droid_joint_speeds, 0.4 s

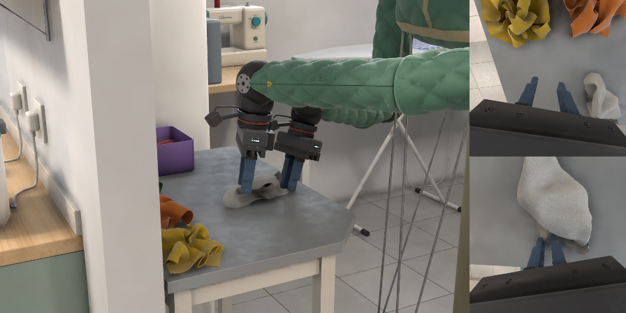R joints -5 13 -38 118 2 -89 17, 491 8 15, 29 12 -95, 40 -92 0, 14. L joints 48 48 -76 112 51 -78 53, 655 198 102, 13 -3 -99, -17 -98 1, 39. Torso joints 892. Base. Camera 1019 1442 560, -25 -92 -30, -96 27 -2

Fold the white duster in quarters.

[0.00, 0.00, 0.00, 0.00, -0.01, 0.00, 0.00, 0.93, 0.00, 0.00, 0.00, 0.00, 0.00, 0.00, 0.00, 0.64, 0.000, 0.000, 0.000, 0.000]
